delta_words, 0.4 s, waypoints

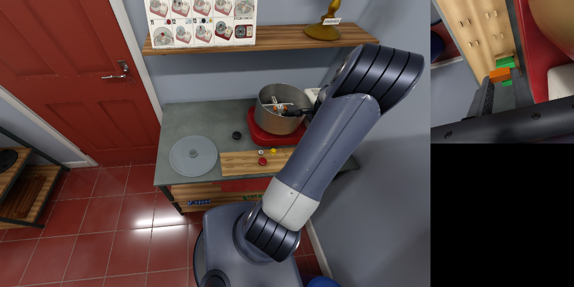R 442 601 470, 17 99 1, -10 1 99, 27. Base. Camera 773, 0 82 57, 100 0 0

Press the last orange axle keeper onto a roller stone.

R right 16 up 109 away 111 cw 1 close 11
